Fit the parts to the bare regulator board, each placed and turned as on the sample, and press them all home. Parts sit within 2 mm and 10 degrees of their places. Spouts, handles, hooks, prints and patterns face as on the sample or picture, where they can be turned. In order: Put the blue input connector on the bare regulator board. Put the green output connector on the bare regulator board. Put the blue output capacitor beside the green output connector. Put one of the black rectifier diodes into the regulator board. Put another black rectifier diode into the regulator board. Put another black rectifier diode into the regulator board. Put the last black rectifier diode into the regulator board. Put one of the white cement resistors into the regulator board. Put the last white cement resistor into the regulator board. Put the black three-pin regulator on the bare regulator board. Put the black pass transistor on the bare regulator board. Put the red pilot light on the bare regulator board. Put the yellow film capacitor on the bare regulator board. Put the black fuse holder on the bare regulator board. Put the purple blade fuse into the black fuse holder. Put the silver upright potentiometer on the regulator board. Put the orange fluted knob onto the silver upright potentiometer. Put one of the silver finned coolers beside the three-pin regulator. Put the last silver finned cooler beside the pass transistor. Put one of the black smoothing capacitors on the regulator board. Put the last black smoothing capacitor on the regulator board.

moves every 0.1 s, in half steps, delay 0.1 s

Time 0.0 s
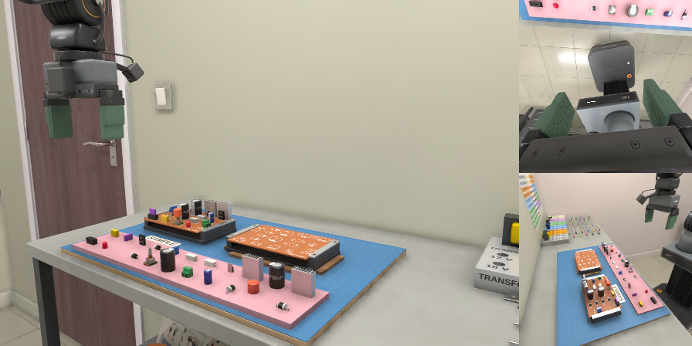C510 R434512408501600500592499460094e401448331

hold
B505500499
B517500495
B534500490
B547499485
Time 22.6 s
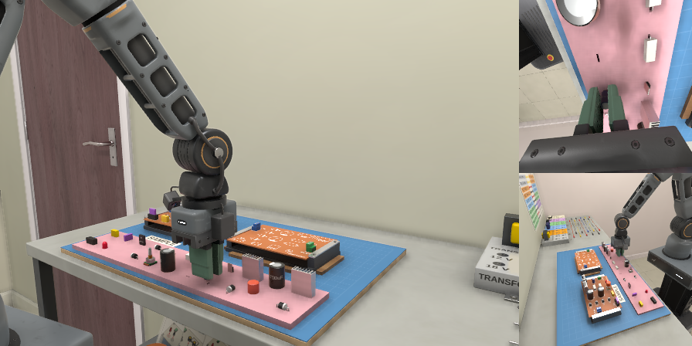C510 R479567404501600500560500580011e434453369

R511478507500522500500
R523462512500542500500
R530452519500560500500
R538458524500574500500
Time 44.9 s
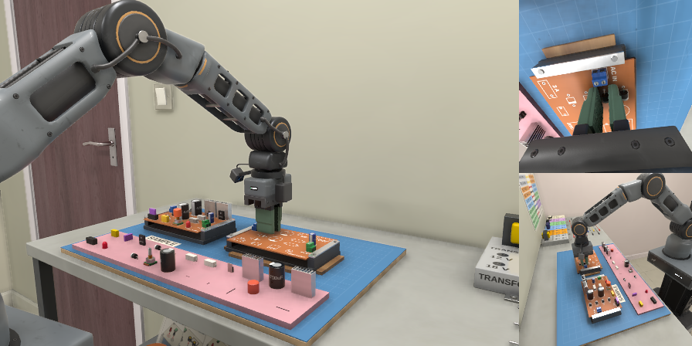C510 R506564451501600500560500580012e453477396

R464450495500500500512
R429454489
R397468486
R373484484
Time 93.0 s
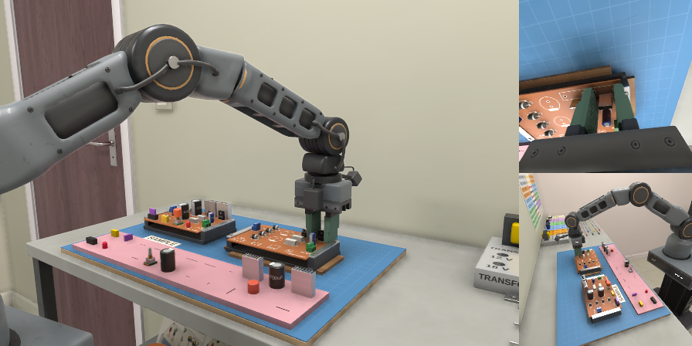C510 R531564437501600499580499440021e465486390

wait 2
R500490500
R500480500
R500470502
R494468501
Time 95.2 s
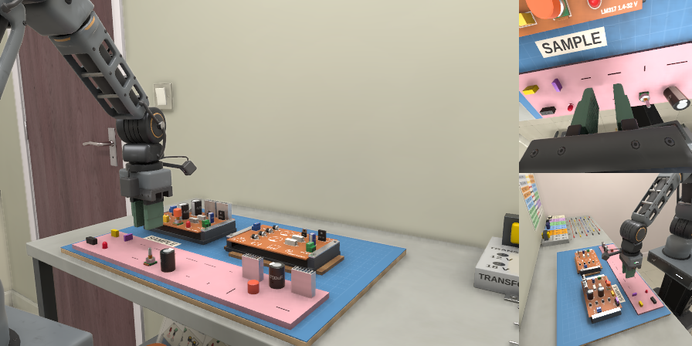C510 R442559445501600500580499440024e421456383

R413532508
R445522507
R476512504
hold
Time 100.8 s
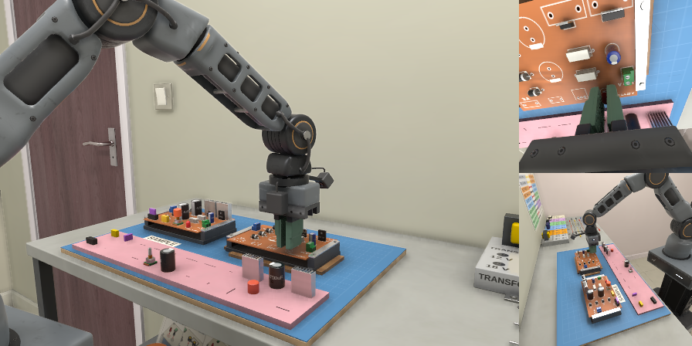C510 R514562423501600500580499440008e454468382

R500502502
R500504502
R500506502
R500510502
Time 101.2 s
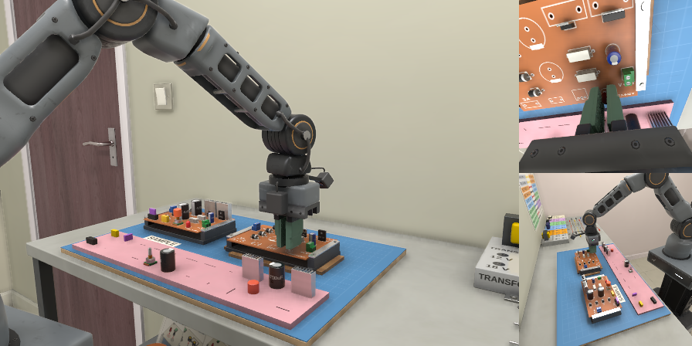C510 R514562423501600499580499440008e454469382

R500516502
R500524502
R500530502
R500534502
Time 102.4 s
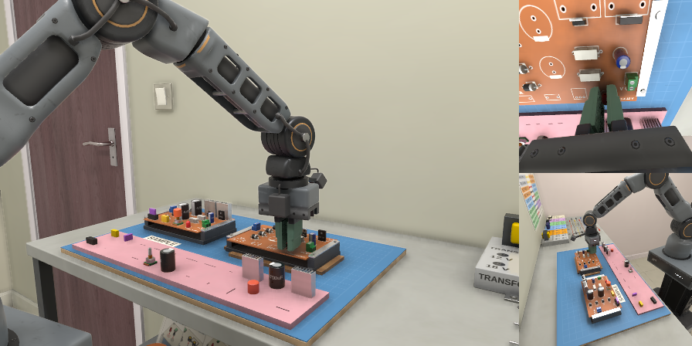C510 R514563424502600500588498453008e455469382

R500522498500558502500
R500522500498552502500
R500522500498510502500
R498522500498470502500
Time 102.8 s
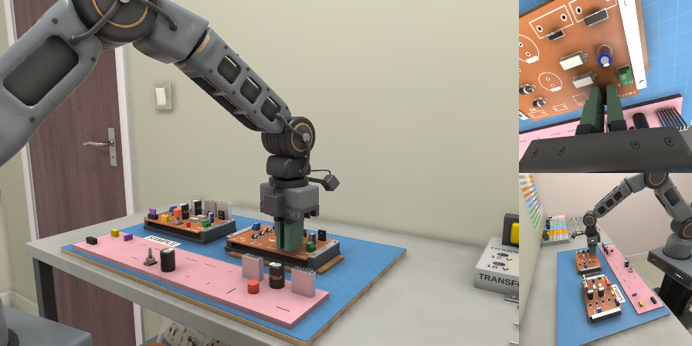C510 R514563424502600500568499427008e455469382

R498522500500468502500
hold
hold
hold
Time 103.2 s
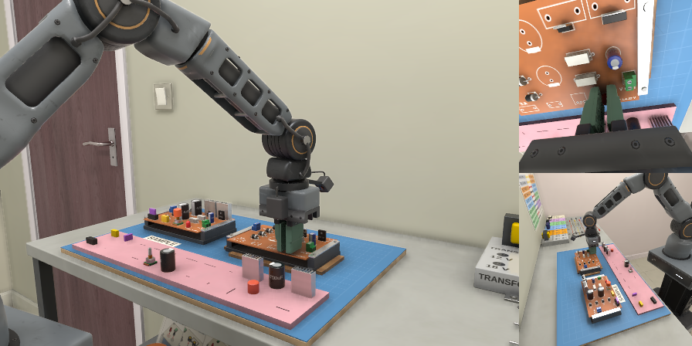C510 R514565424501600500580499440008e455469382

R500506500
R500502500498500502510
R500500500500500502506
R500500500500500500500
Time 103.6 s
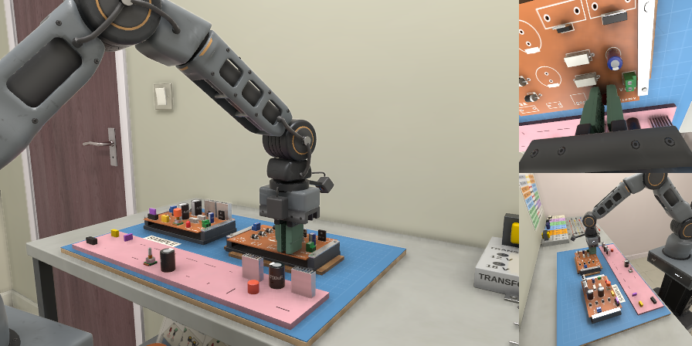C510 R514565424501600499580499440008e455469382

hold
hold
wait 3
R500492500
R500482500
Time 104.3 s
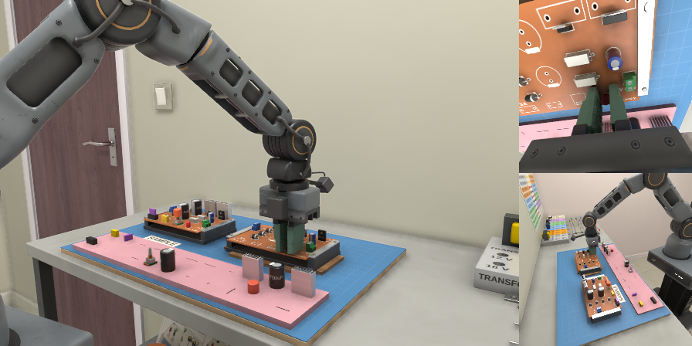C510 R514565424501600500580499440014e455469382

R498476500
R494478503
R473486511
R448494523500500500514
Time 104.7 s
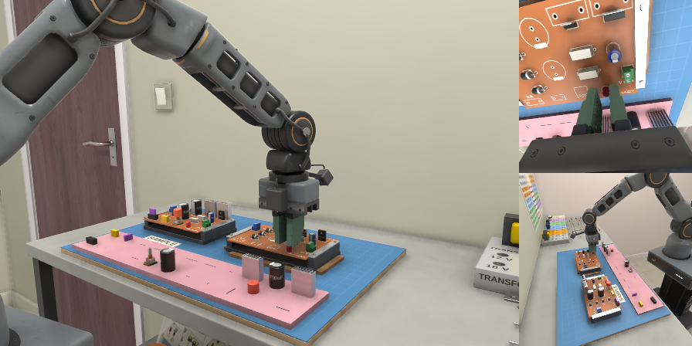C510 R513560424501600500580499440014e453468381

R418500534
R397500544
R385500547
R381500549
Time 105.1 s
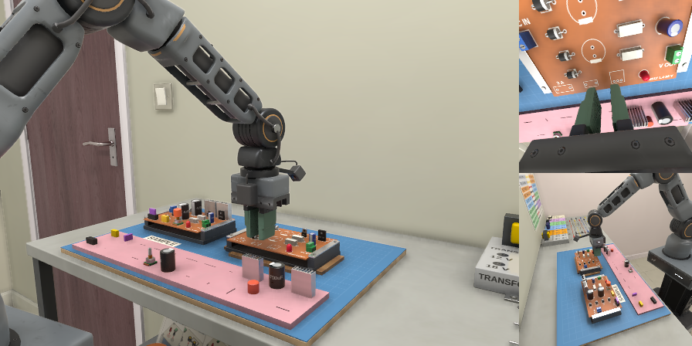C510 R498560431501600500580499440021e445463383

R381500549
R381500549
R383500549
R383500549
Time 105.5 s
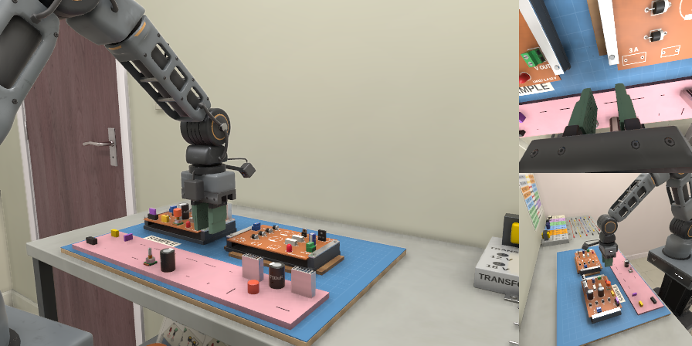C510 R473560441501600500580499440028e434460385

R381500551
R381502549
R383504549
R385508549
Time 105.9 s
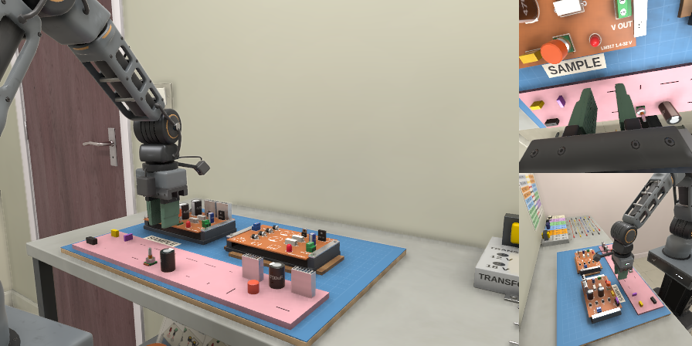C510 R449560452501600500580499440028e425459388

R391518546
R401528543
R424528533
R454520522
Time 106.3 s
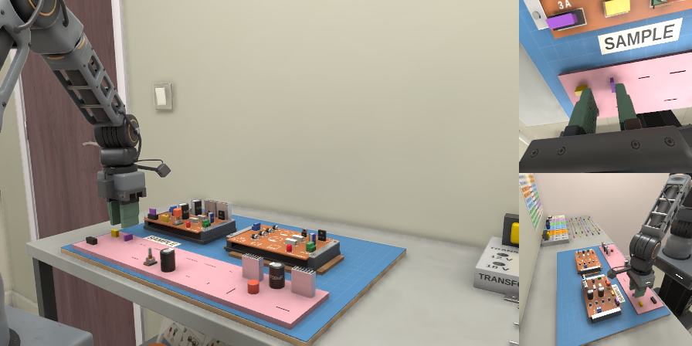C510 R426563461501600500580499440028e417462395

R479510510
hold
hold
hold
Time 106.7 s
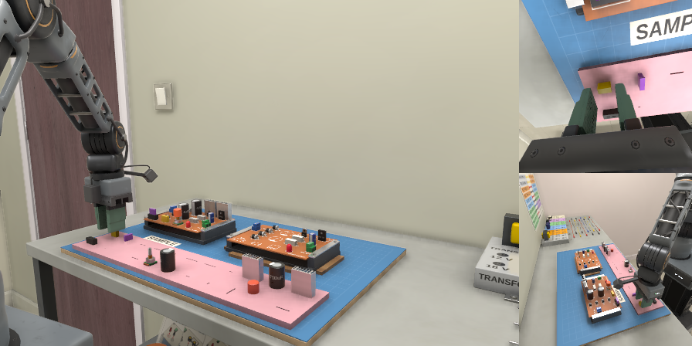C510 R420566464501600500580499440028e414464398

hold
R500506500
R500512500500498500496
R500516498
R500516498
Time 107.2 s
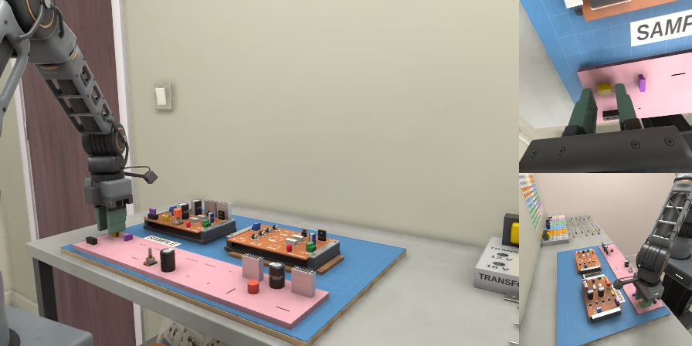C510 R420567464501600500580500440028e414464398

R500514500
R500510500
hold
R500500500
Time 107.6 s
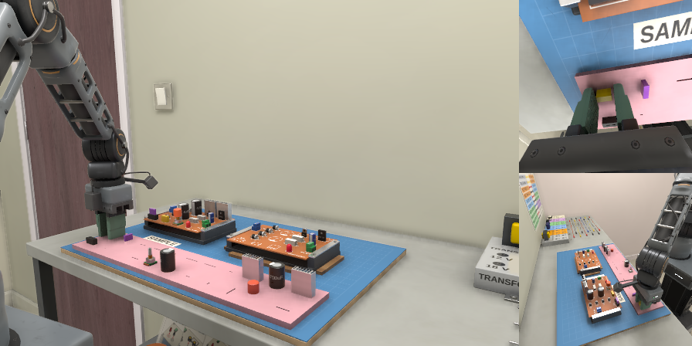C510 R420570464501600500580499440024e414465400

R500500502500500500476
hold
R500500500
hold
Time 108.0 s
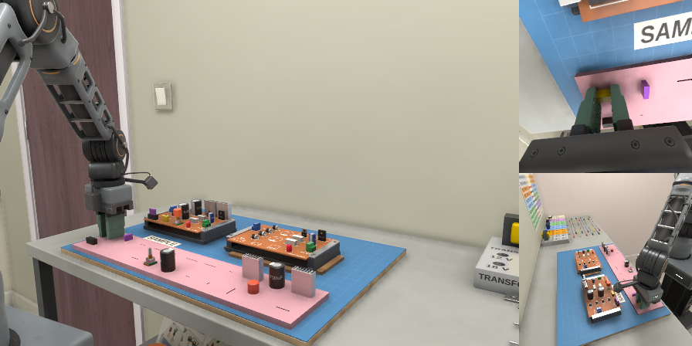C510 R420570464501600500580499440017e414465400

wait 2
R500496500
R500490500
R500484500
R500480500
R500478500
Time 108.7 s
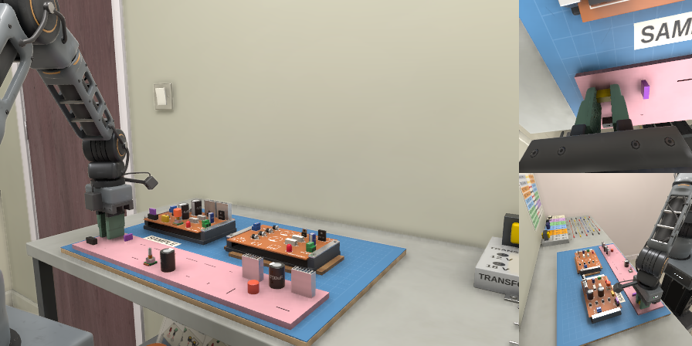C510 R420570464500600499580499440017e414465399

hold
hold
hold
R500478500
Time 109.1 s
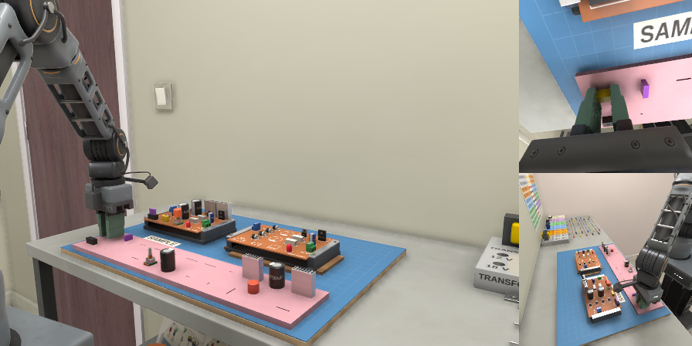C510 R420569464500600499580499440017e414465399

R500476500
hold
hold
hold
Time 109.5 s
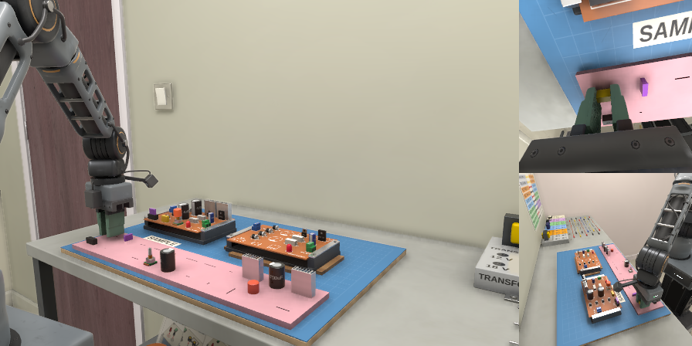C510 R420568465501600500580499440017e414465399

R500502496
R500506498
hold
hold
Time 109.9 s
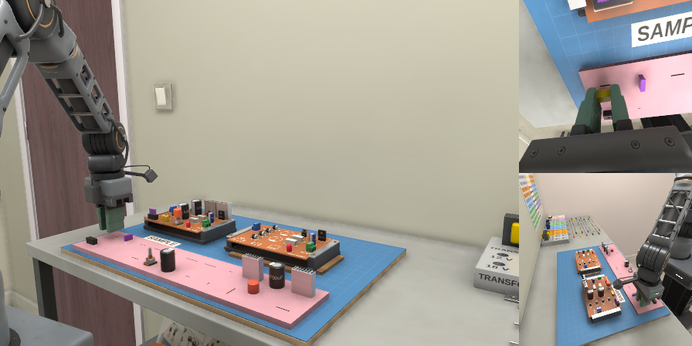C510 R420566465501600500580500440017e414464398

hold
hold
hold
R515490493
R533480487
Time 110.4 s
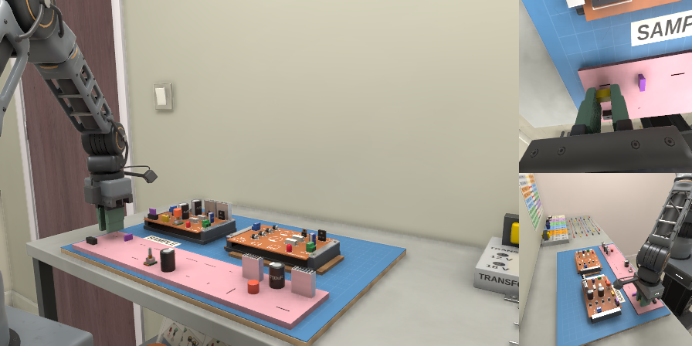C510 R420566464501600500580499440017e414464398

R563474476
R588476466
R609484458
R617494455
